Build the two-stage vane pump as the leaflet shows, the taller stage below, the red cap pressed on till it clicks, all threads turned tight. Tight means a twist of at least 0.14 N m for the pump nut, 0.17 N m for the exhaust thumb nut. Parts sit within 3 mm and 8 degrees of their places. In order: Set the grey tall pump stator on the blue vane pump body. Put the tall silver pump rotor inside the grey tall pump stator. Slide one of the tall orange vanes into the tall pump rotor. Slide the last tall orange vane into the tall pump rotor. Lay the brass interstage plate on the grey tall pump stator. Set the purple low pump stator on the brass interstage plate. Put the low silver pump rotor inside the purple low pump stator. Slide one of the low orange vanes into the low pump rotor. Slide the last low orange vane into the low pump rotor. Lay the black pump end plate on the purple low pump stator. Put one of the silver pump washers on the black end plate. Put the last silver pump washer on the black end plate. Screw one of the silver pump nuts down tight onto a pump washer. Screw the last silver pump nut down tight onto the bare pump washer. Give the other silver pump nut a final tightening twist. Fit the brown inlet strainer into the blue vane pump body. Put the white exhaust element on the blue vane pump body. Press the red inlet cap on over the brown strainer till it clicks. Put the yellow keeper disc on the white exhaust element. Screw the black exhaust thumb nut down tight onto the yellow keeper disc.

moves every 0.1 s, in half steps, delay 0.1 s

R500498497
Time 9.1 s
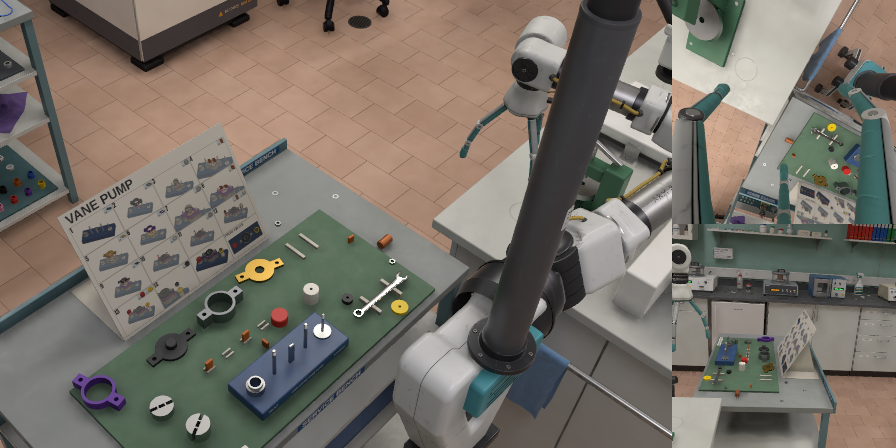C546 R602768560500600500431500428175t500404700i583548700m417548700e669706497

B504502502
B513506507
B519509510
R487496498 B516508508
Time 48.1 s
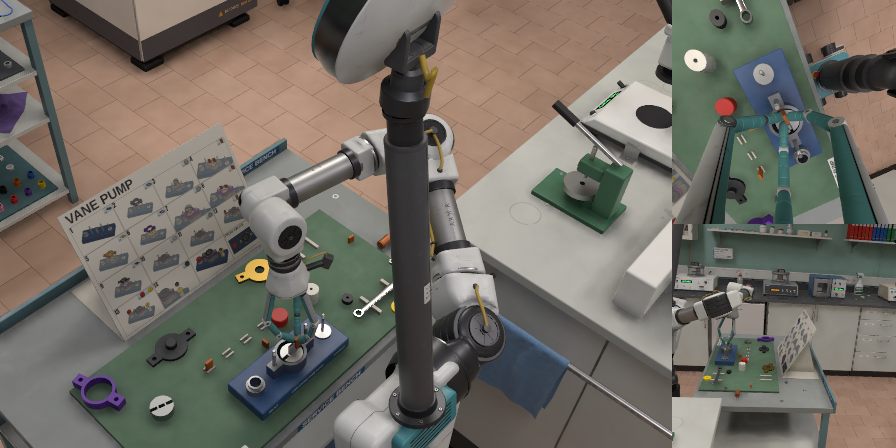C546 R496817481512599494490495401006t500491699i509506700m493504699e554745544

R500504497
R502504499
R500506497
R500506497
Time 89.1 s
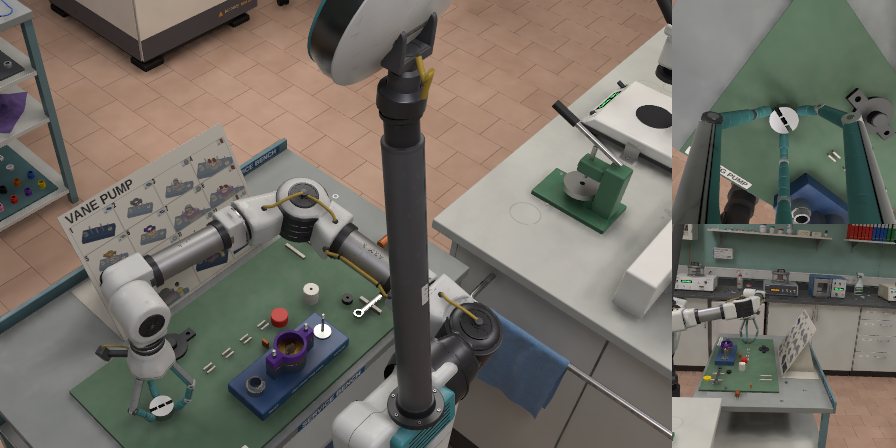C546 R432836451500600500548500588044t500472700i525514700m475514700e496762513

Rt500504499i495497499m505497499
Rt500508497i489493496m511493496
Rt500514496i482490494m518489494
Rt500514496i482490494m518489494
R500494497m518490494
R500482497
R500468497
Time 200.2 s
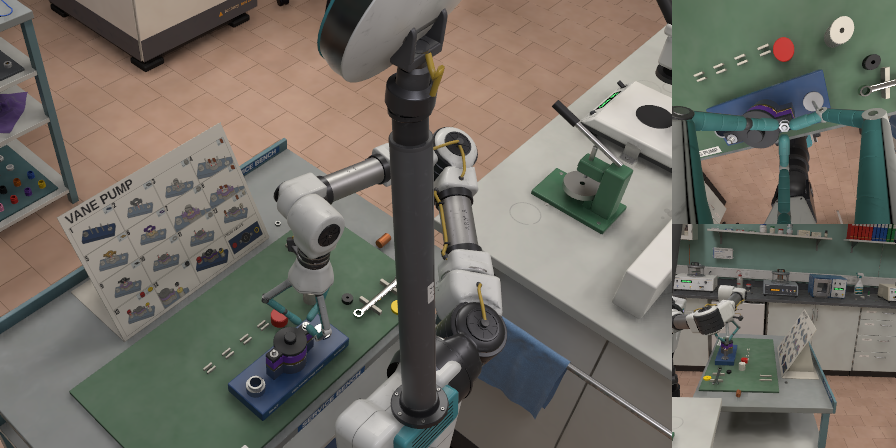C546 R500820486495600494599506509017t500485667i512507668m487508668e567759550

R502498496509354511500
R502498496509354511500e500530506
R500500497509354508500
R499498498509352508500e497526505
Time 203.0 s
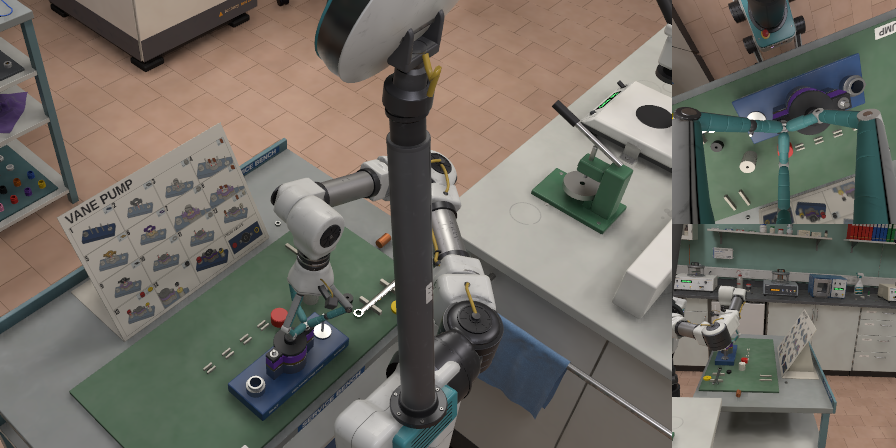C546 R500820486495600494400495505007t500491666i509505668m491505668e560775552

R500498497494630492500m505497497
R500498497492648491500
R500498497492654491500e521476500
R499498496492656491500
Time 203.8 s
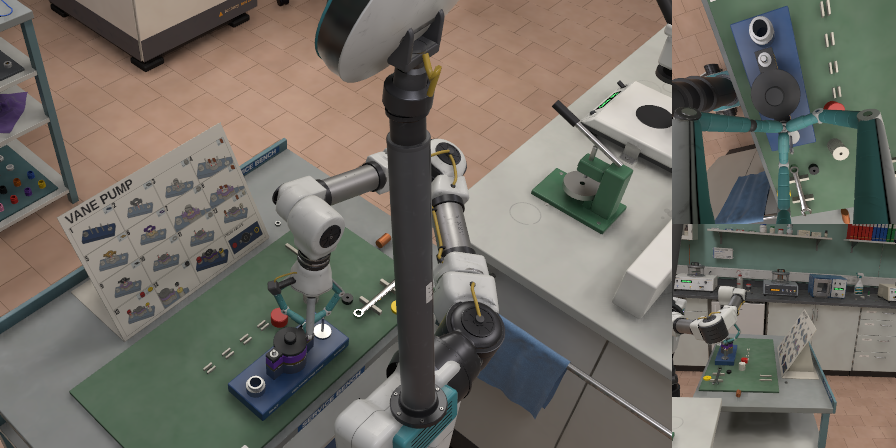C546 R500820486494600494505506600007t500491667i509505667m491505667e564767551

R499498496491656489500
R499498496491656489500e520472496
R499500496491656489500
R499498496492656491500i496497498m506498497
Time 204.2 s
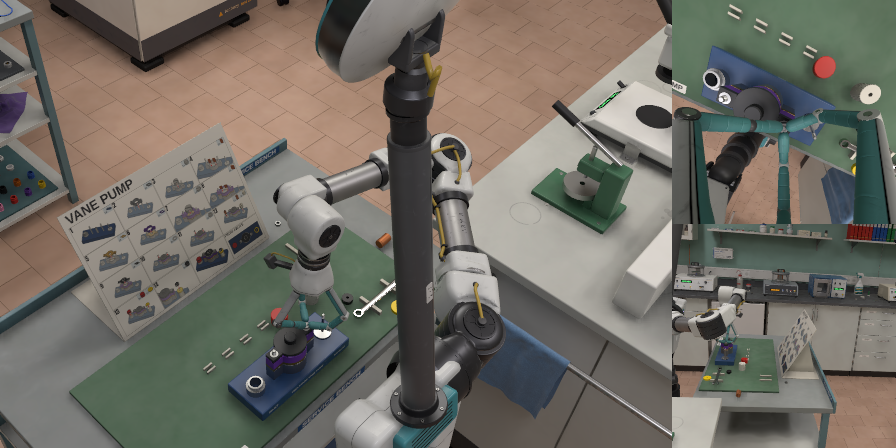C546 R500821486495600493579508560007t500491667i509505667m491505668e566763551

R499498496492656491500
R497498497492656491500e518472493
R497500497491656489500
R497498497491656489500
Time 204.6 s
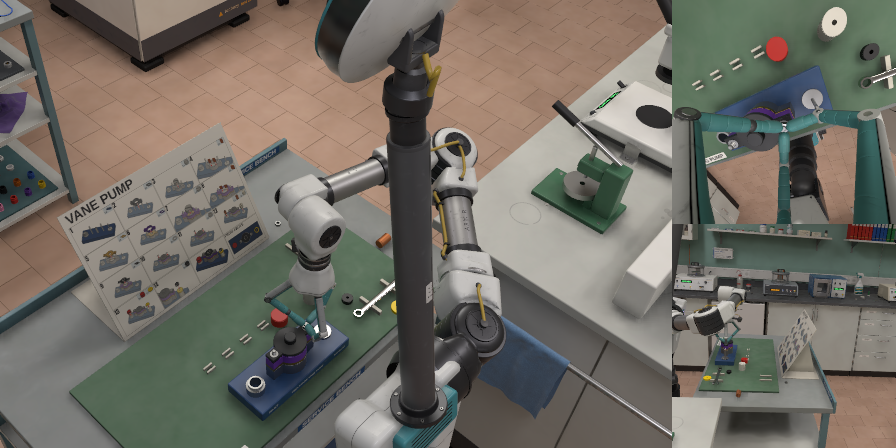C546 R500821485494600494598504478007t500492666i509505667m491505668e568759550

R499500498491656489500
R499500498491656489500m505497497e521470490
R499500498491656489500
R499500498491656489500
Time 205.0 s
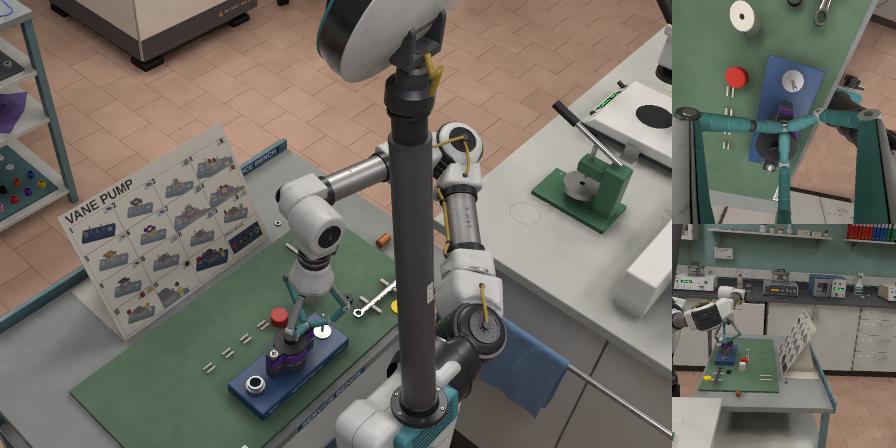C546 R500821485494600493546497411007t500492666i509505667m491505668e570754549

R500498497491656489500
R500498497492650491500i496498499m504498498e519474492
R500498497494608492500t500501500i499499499m501499499
R500498497496562495500t500499500i501500500m499500500
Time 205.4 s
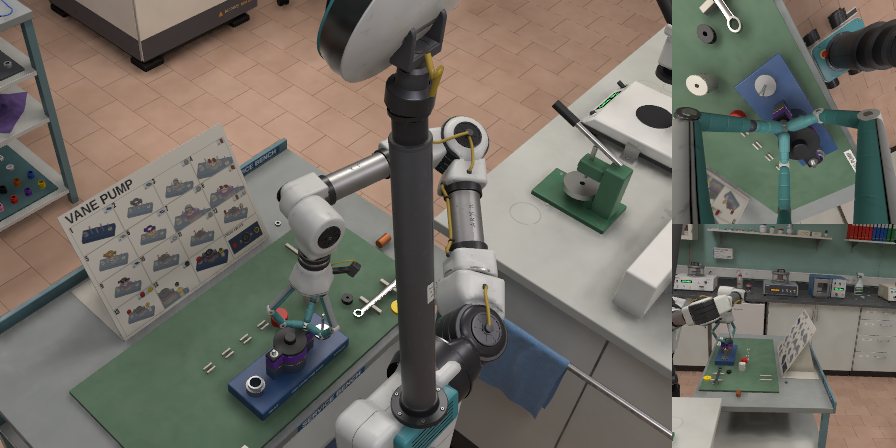C546 R500821486494600494464492407007t500492666i509505668m491505668e571749547

Rt500498500i501501500m499501500
R500500497t500497500i502502500m498501500
Rt500497500i503502500m497502500
Rt500497501
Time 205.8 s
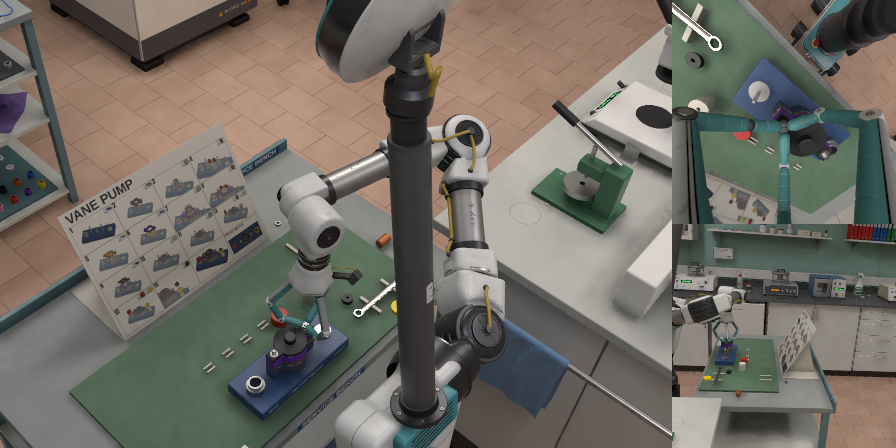C546 R500821485494600493448491415011t500489666i511507668m490506668e572747546

R500498497t500497501m498501500
R500496497503492500500
R500494497504454502500
R500492497505410506500
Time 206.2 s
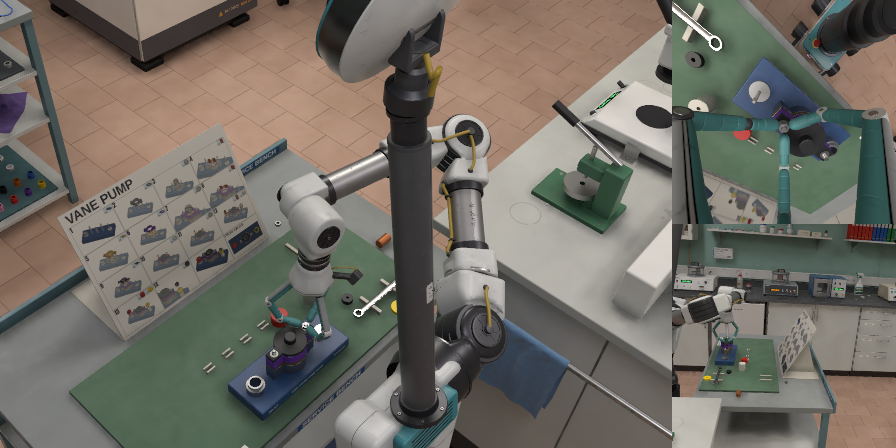C546 R500821486494600494450492414017t500486667i513507668m488508668e572747546

R500492497506378508500e501528510
R500494497508362509500e500532513
R500496497509358511500
R499498496509354511500e496534511
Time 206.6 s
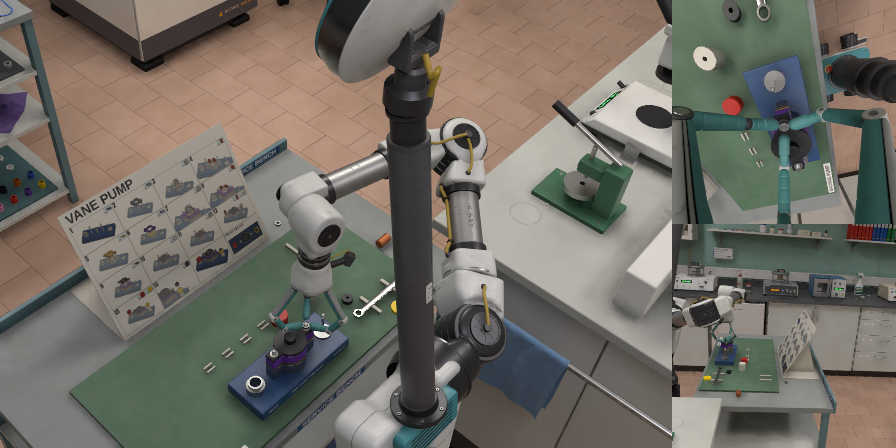C546 R500820486494600493513494401017t500486667i513507668m487508668e571750548

R500498497509354508500
R500498497509354508500
R500498497508354509500e495528507
R500498497508354509500
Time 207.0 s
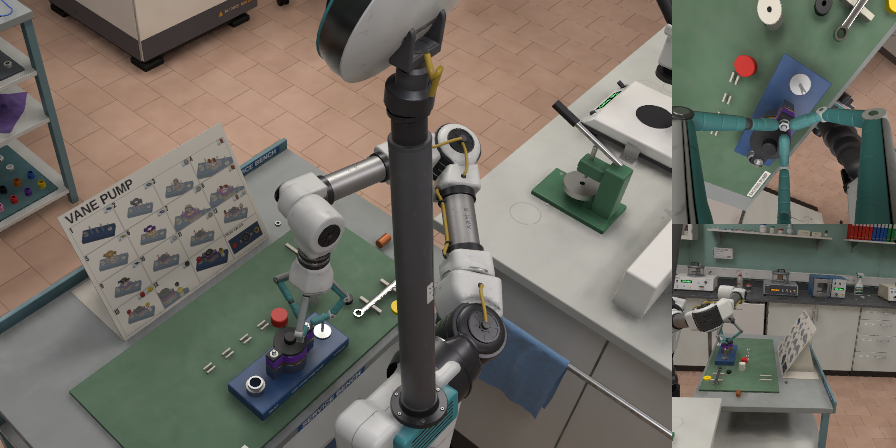C546 R500820486495600494581501442017t500486667i513507668m487508668e569755549

R500498497509354511500
R500498497509354511500
R499498496509354511500e499532508
R500498497508354509500
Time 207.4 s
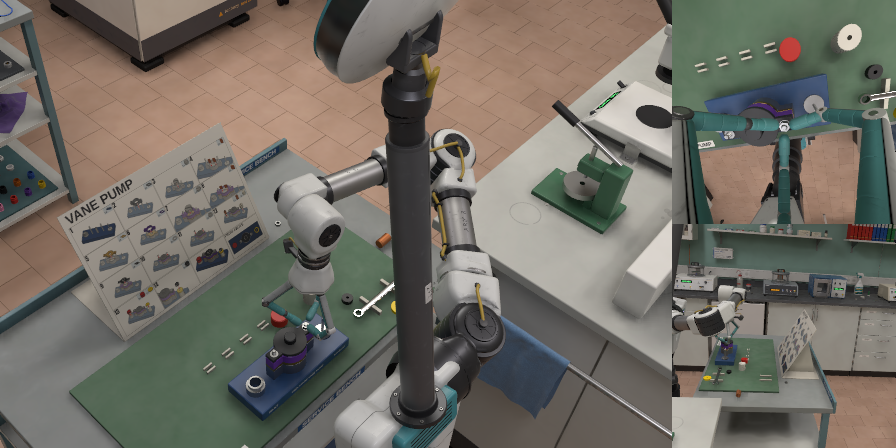C546 R500820486494600494598507519017t500486667i513507668m487508668e567759550

R500498497508354509500
R500498497508354509500e497532505
R500498497509352511500
R500498497509352511500
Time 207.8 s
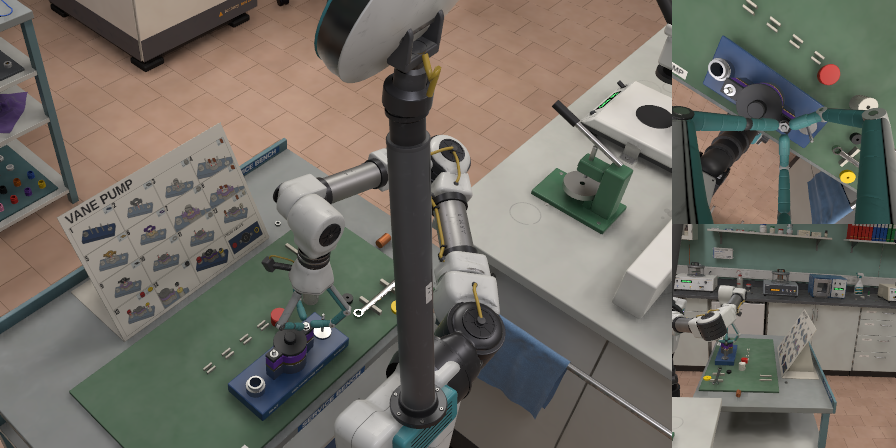C546 R500820486494600493553509584017t500486667i513507668m487508668e565764551

R500498497511354509500e497528505
R499498496509354508500
R499498496509354508500
R499498496508354509500e497528503
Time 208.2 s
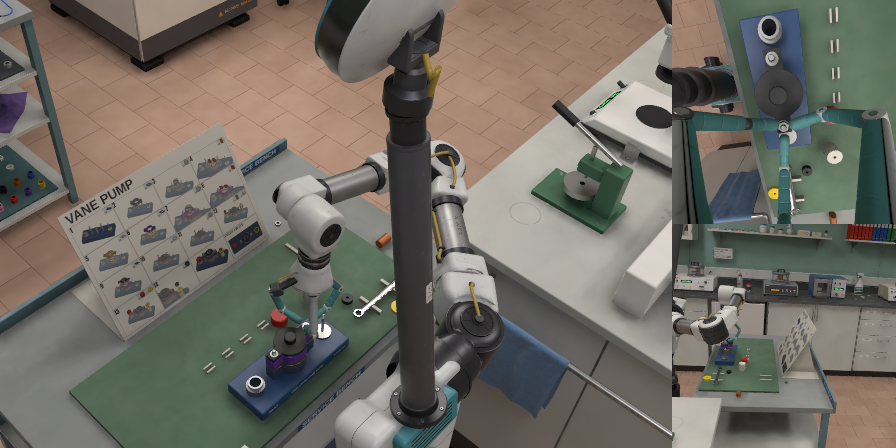C546 R500820486494600494474504596017t500486667i513507668m487508668e563768552

R500498497508354509500
R500498497508354509500
R500498497509354511500e496528501
R500500497508360509500
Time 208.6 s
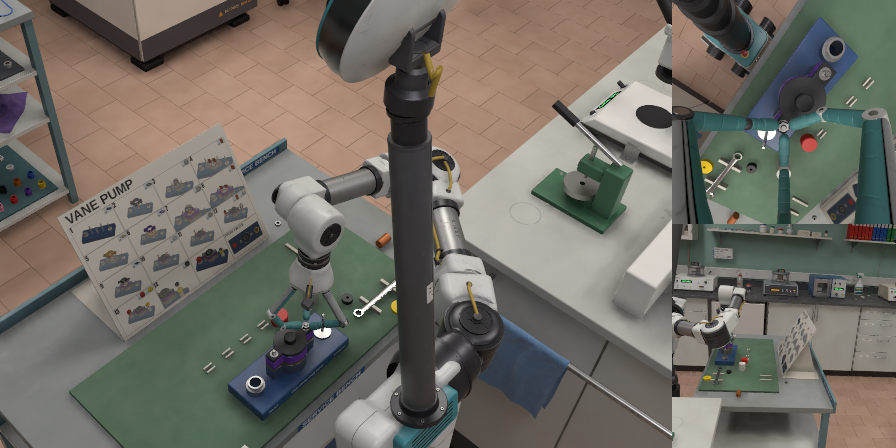C546 R500820485494600493412498547017t500486667i513507668m487508668e561773552

R500498497506398508500
hold
R500498497503476500500
hold
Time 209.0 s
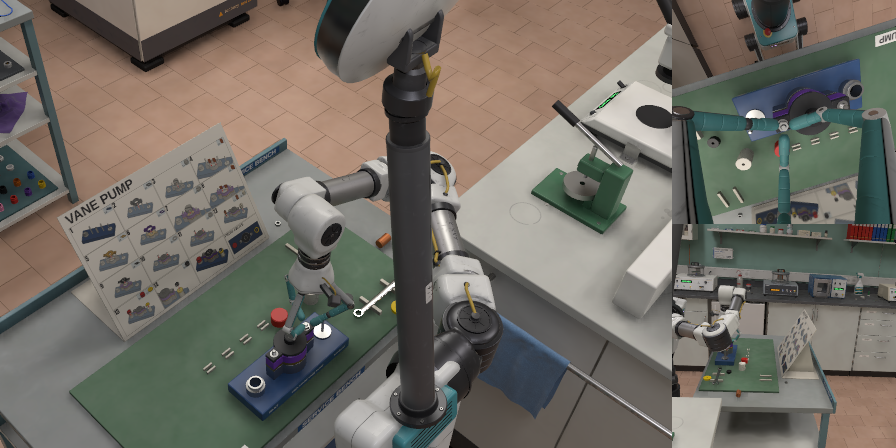C546 R499820486494600493400494496017t500486667i513507668m487508668e560776552

hold
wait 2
R500502497
R500504497t500502501i497498500m502498500
R500504497t500504501i495497500m504497500
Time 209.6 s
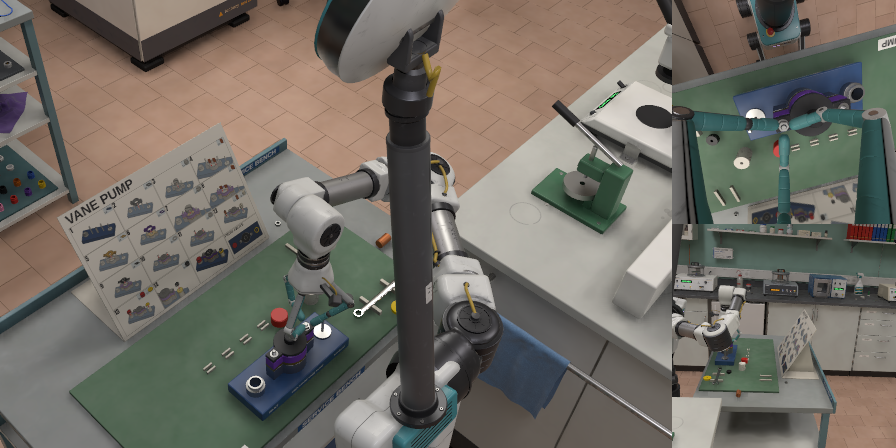C546 R500820486495600494400494494017t500486667i513507668m487508668e559776552

Rt500505500m504497500
Rt500505500i495497500m505498500
Rt500501500i500500499m505498500
R500500497t500502499i497498498m503499498
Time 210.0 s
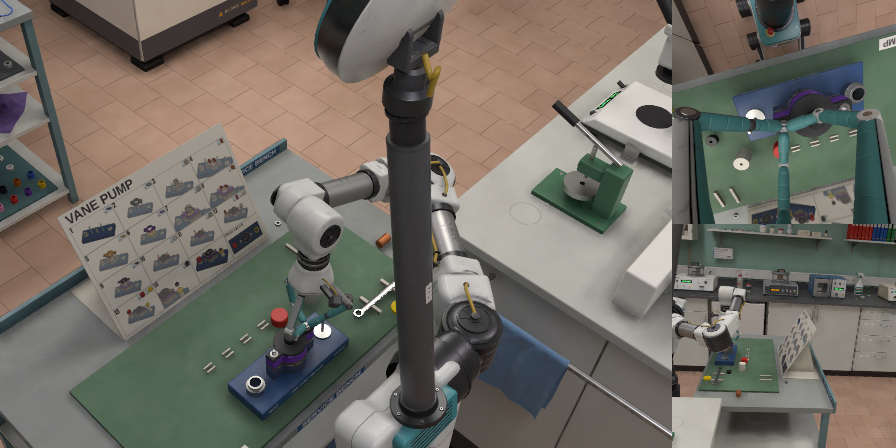C546 R500820486495600494400494494007t500491668i509505669m491505668e559776552

Rt500503497i494497496m505497496
hold
R502500496500508500500
R502500496497546497500
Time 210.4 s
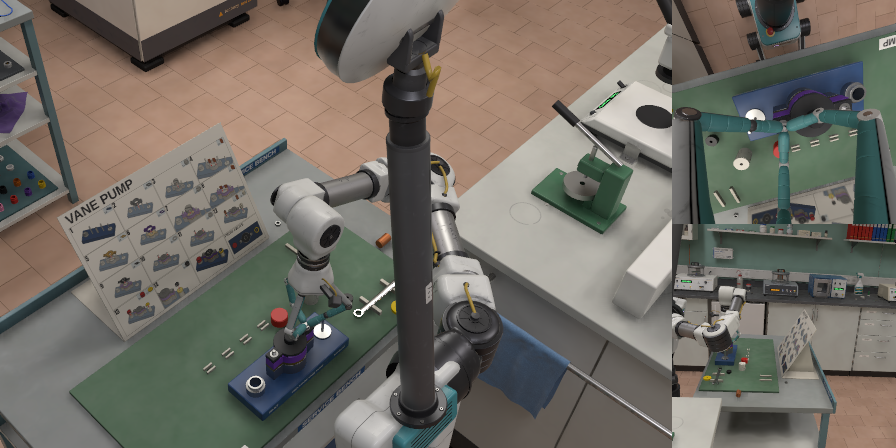C546 R499821486495600494400494494007t500491666i509505668m491505668e559777552

R500498497496588495500e521486503
R500498497494622492500
R500498497494638492500
R500500497492644491500e521476500
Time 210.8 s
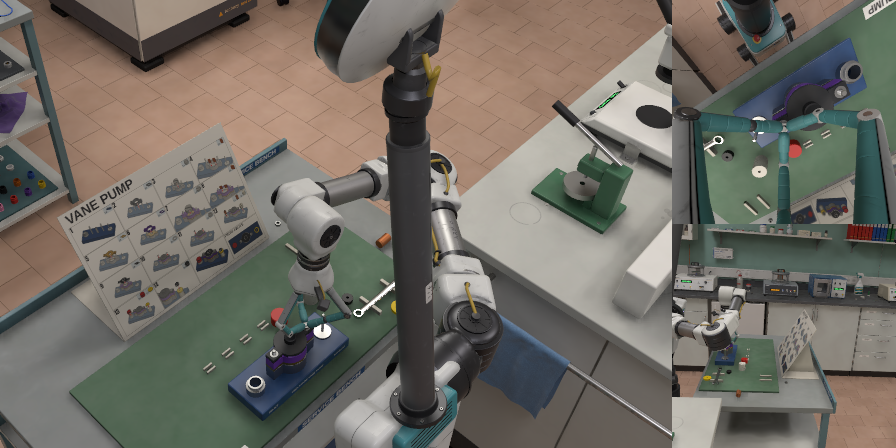C546 R500821486494600494405497531007t500491666i509505668m491505667e561775552

R499500496492646491500
R499498496492646491500
R499498496491646492500e523480499
R499498496492646491500
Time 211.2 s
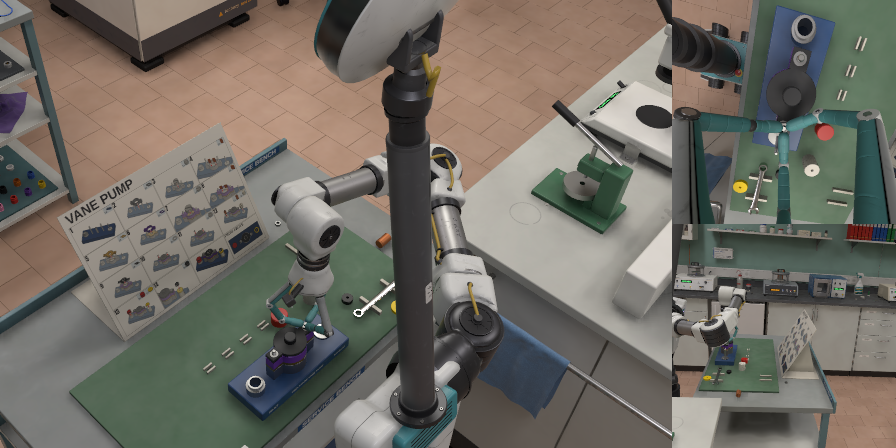C546 R500821486495600494457503590007t500491666i509505668m491505667e562770552

R499498496492646491500e523474499
R499500496492646491500
R499500496492648491500
R499500496492648491500
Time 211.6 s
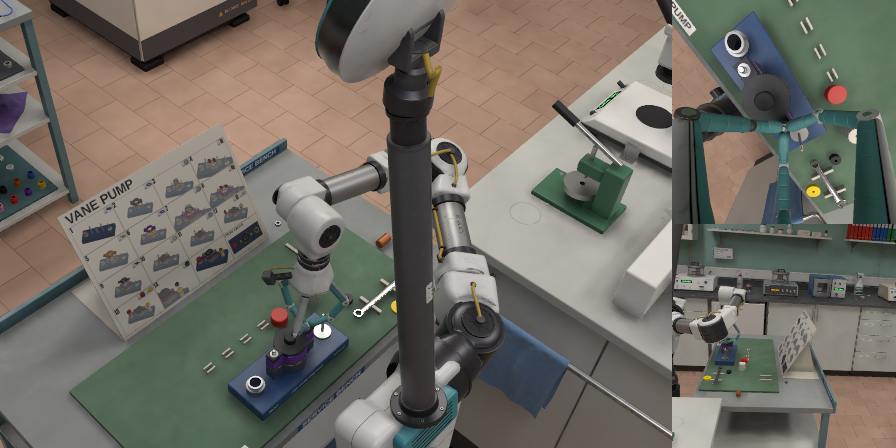C546 R500821486495600494536508593007t500491666i509505667m491505667e565766551

R499500496492646491500e520474496
R499500496492646491500
R499498496492646491500
R499498496492646491500
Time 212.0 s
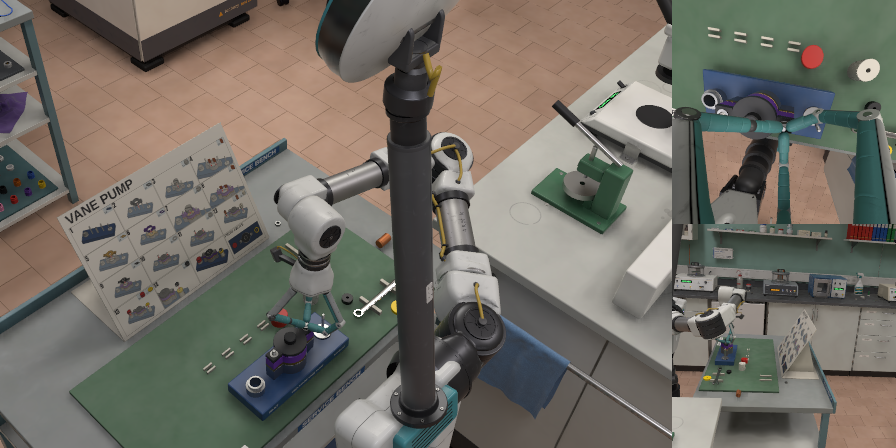C546 R500821486494600494593508537007t500491666i509505667m491505668e566762551

R499500496492648491500e517478496
R499500496492648491500
R497500497492646491500
R497500497491646489500e517476496
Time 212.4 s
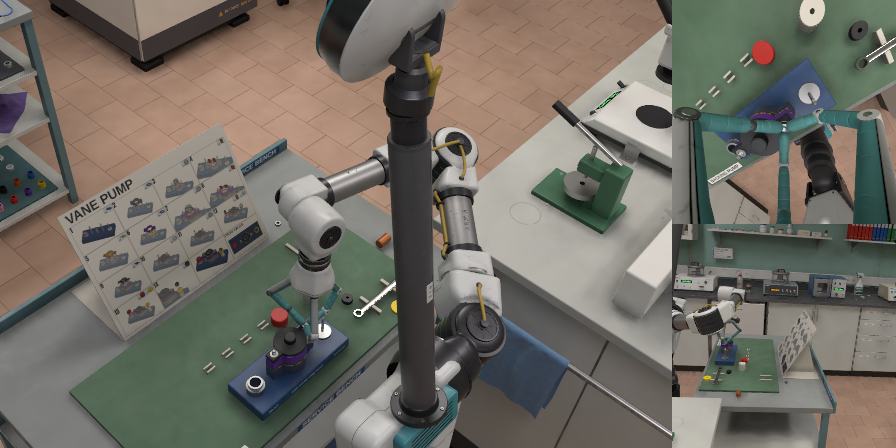C546 R500821486494600494590503457007t500492666i509505667m491505668e568757550

R497500497491646489500
R499498498492646491500
R499498498492646491500e519474492
R499500498492648491500
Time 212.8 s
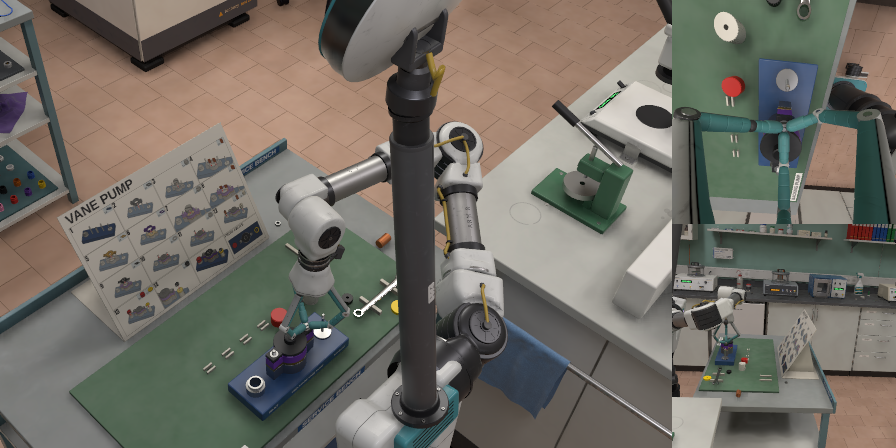C546 R500821485494600494531496405007t500492666i509505668m491505668e570753548

R499500498492640491500t500501500i496497498m504498498
R500500497494602492500i498499499m501499499
R500500497496558495500t500499500i500501500m499500500
R500500497i501501500m498500500
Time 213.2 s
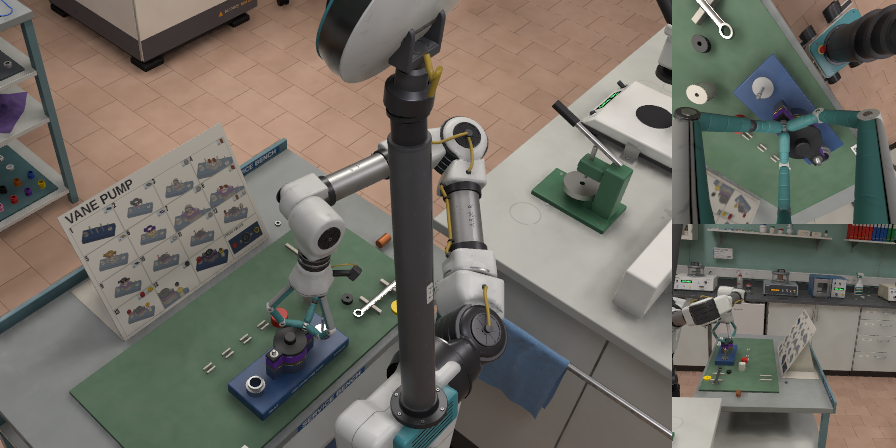C546 R500821486494600494457492410007t500491666i509505668m491505668e571749547

Rt500497500i502501500m498501500
R500498497t500497500i503501500m497502500
Rt500497500i502501500
Rt500498501
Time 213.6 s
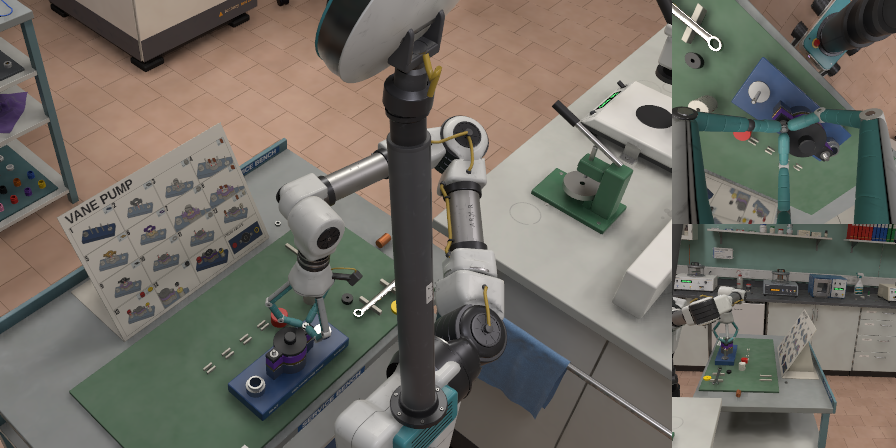C546 R500821486494600494448492415012t500489666i511506668m489506668e571748547

R500496497501492502500t500498502
R500494497503454503500e505510503
R500492497505412506500
R500492497506380508500t500499500
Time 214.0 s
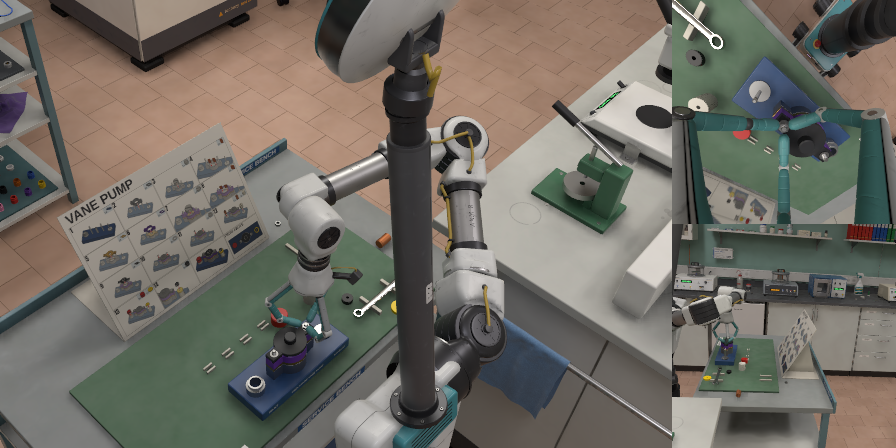C546 R500821486494600494454492412016t500486667i512507668m487507668e571749547

R500494497508364509500e501528510
R500496497509358508500
R500496497511356509500
R499498496509356508500
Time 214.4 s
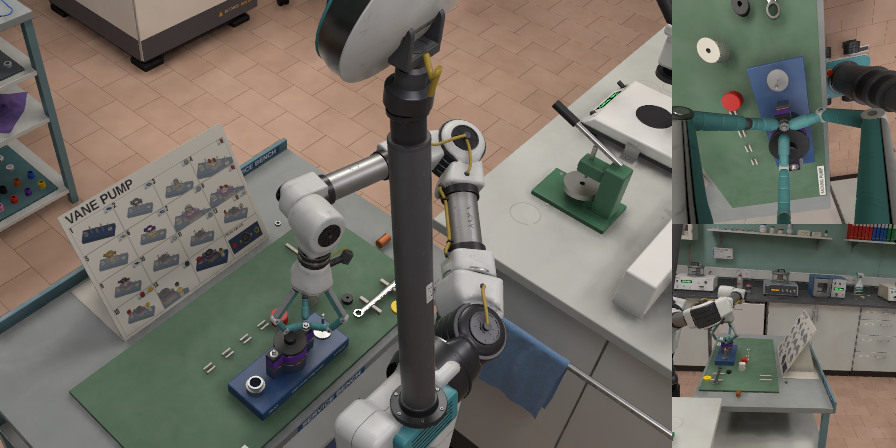C546 R500820486494600493522495403016t500485668i512507668m487507668e570752548

R499498498508356509500e497530508
R500498497508356509500
R500498497508356509500
R500498497509356511500
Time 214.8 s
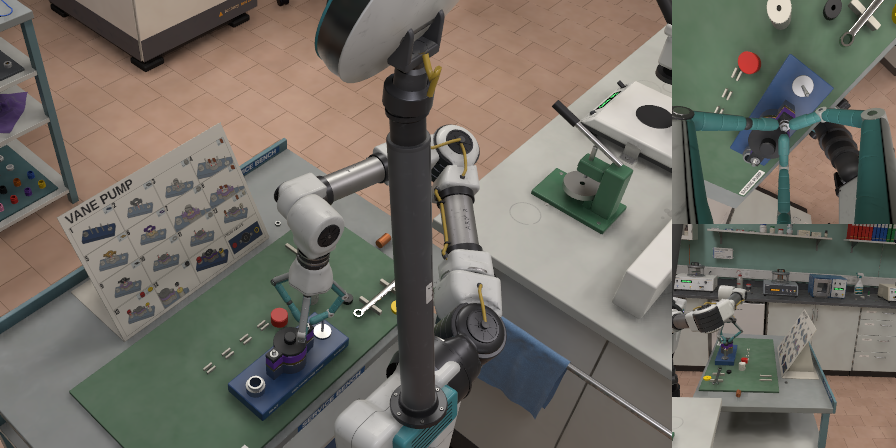C546 R499820486495600494586501448016t500485668i512507668m487507668e568757549

R500498497508356509500e498530507
R500498497508356509500
R500498497508356509500
R499500496509356511500e497530505
